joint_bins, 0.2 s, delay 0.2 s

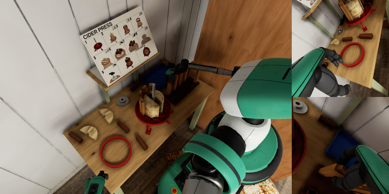R joints 40 47 -48 88 42 -63 33, 545 -268 172, -14 -1 -99, 99 0 -14, 31, tips 15 24 125, 23 70 126, 6 70 125, -10 41 66, -21 39 60. L joints 72 111 -97 99 144 -50 -89, 302 499 261, 9 -8 -99, -68 72 -12, 58, tips 15 -10 124, 24 -83 125, 6 -83 125, -10 -40 66, -21 -39 60. Torso joints 341. Base. Camera 38 474 1168, 43 -42 -80, -71 -71 -1

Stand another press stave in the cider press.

128 128 128 128 128 128 128 49 128 129 128 128 127 128 128 128 128 128 128 128 128 128 128 128 128 128 128 128 128 128 154 128 128 128 128 128 128 128 128 128 128 128 128 128 128 128 128 128 128 128
